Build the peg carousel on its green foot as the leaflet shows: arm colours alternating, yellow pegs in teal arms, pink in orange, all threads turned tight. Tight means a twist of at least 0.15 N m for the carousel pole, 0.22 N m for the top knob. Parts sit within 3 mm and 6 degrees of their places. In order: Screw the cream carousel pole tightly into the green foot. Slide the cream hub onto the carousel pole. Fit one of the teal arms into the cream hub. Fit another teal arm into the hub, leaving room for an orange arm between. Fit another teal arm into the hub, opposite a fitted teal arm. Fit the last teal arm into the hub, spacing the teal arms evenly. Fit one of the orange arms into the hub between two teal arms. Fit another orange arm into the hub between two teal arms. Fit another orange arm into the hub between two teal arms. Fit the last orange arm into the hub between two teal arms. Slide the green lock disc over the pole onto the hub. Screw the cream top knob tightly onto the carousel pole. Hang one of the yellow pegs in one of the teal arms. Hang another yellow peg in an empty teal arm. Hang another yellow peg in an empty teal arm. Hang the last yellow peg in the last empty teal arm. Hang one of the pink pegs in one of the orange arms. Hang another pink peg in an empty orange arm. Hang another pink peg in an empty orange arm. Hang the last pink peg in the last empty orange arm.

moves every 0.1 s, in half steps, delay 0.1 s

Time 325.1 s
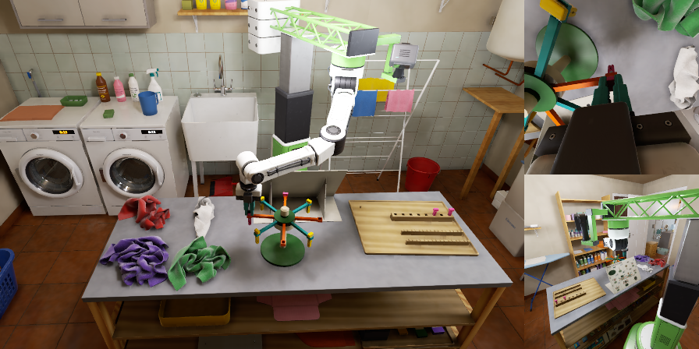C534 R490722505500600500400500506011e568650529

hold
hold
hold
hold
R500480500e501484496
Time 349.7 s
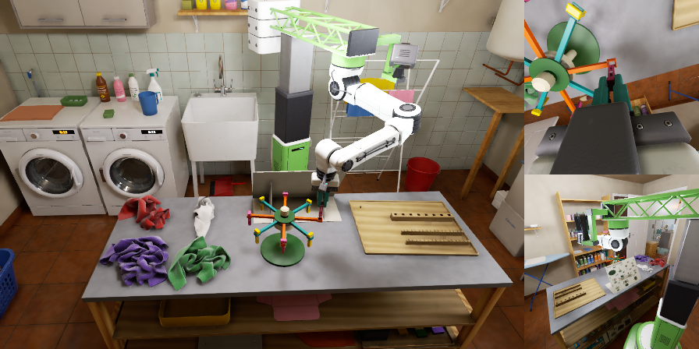C534 R560705499500600500600500493011e633630532

hold
R500500500
hold
R500502500
R500506500
R498510501
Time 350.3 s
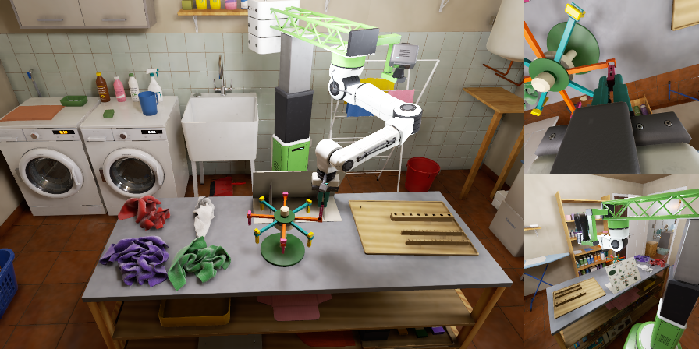C534 R560705499500600500600500493011e634630533

R498510501
R500510500
R501510502
R501510502
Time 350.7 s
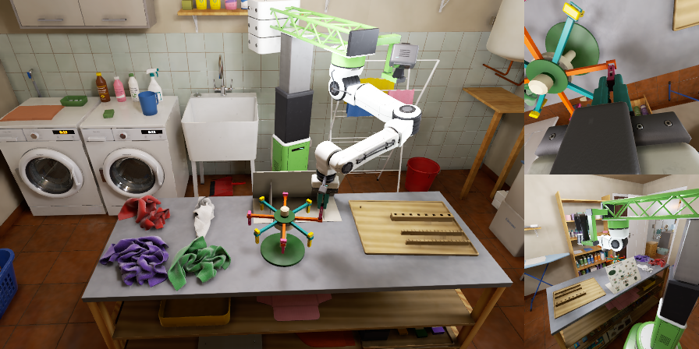C534 R560708499500600500600500493011e633631532

R498508501
R500508500
R500510500
R500508500
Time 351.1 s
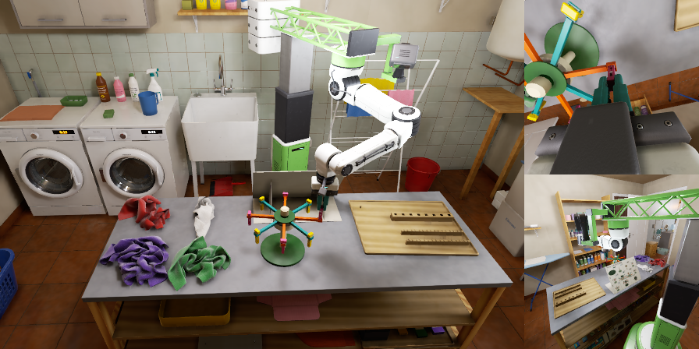C534 R560710499500600500600500493011e633633532

hold
hold
hold
R500514500
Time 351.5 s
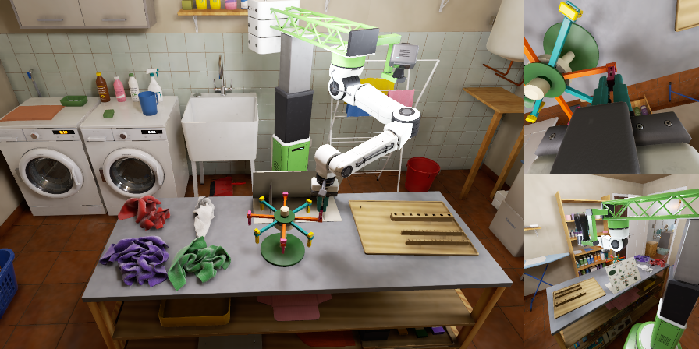C534 R560711499500600500600500493011e633633532

R500530500
R501538502
R500536500e493514498
R498532501
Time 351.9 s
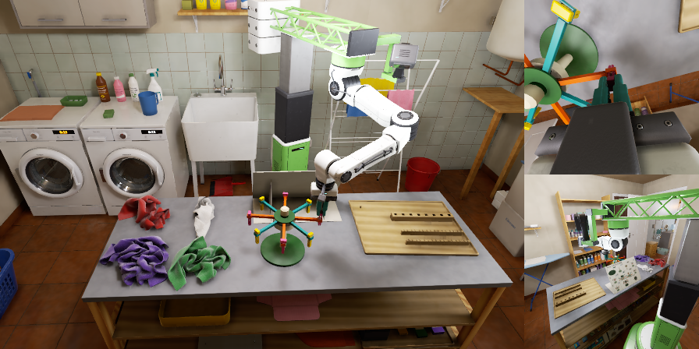C534 R560717499500600500600500493011e633637533

R498524501500500500515
R500514500
hold
R500502500
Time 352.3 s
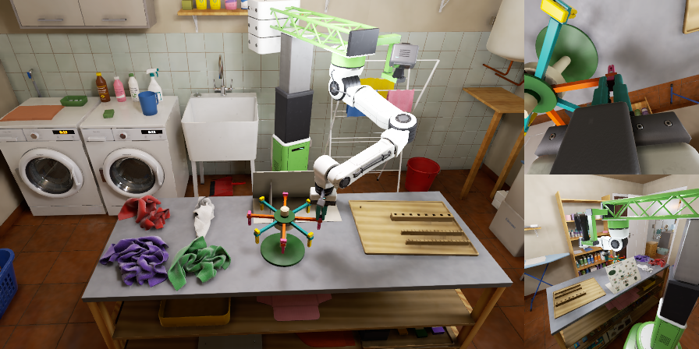C534 R560722499500600500600500493012e632639532

hold
hold
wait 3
R501478502
R501456502500500500534
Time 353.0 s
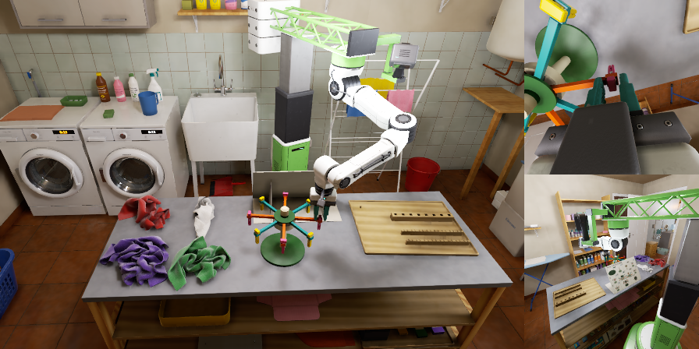C534 R560722499500600500600500493026e632640532

R500438500
R496432501e504458499
R485428505
R468424512
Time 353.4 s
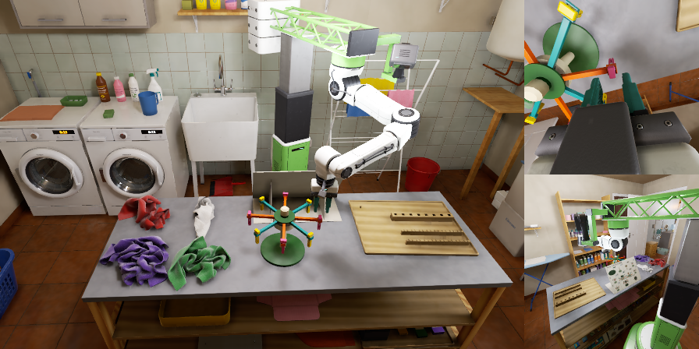C534 R560710499500600500600500493038e633633532

R447414519e466450486
R435406525e455444483
R433412526e448452483
R440428522e451462486
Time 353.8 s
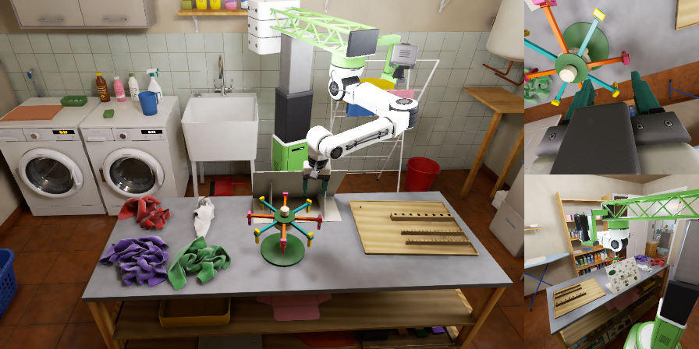C534 R550692503500600500600500493060e627622530

R455456517
R470480512
R485494507
hold
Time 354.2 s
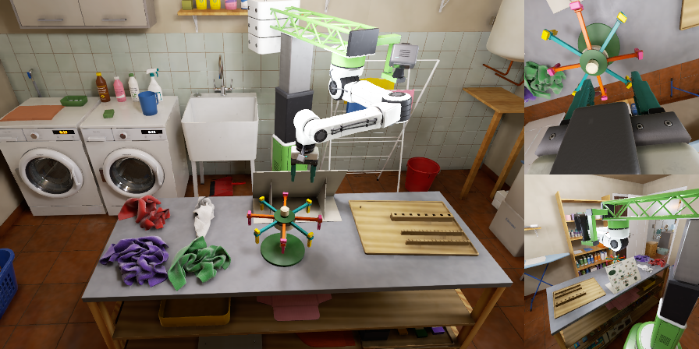C534 R539681507500600500600500493060e619617528

R500500500
hold
hold
hold
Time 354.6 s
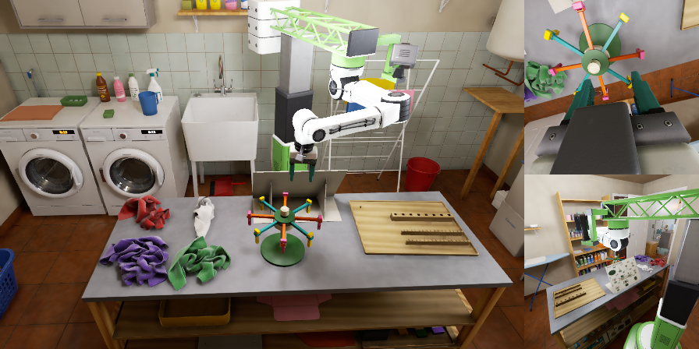C534 R539681507500600500600500493060e619617527

hold
hold
hold
hold
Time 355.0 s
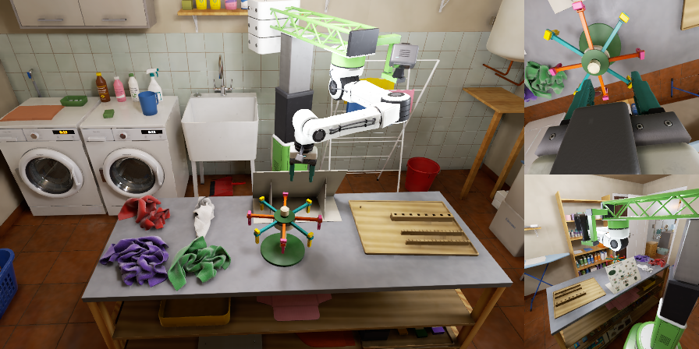C534 R539681507500600500600500493060e619617527

done
